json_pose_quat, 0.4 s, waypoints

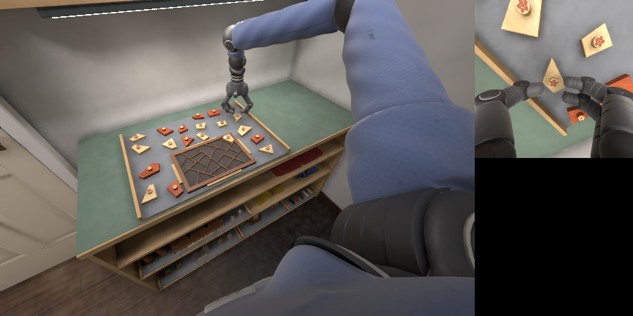R 872 -489 880, 1 -1 -100, 65 76 0, 29, tips 0 -26 159, 15 25 160, -15 25 160. Base. Camera 126 -48 1434, 59 -35 -73, -51 -86 0
{"arm": {"position": [0.872, -0.489, 0.880], "rotation": [0.004, 0.348, 0.937, -0.001], "gripper": 0.029, "thumb": [0.000, -0.026, 0.159], "index": [0.015, 0.025, 0.160], "middle": [-0.015, 0.025, 0.160]}, "base": [0.000, 0.000, 0.000]}

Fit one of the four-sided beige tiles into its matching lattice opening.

{"arm": {"position": [0.870, -0.489, 0.875], "gripper": 0.023, "thumb": [0.000, -0.020, 0.159], "index": [0.015, 0.020, 0.160], "middle": [-0.015, 0.020, 0.160]}}
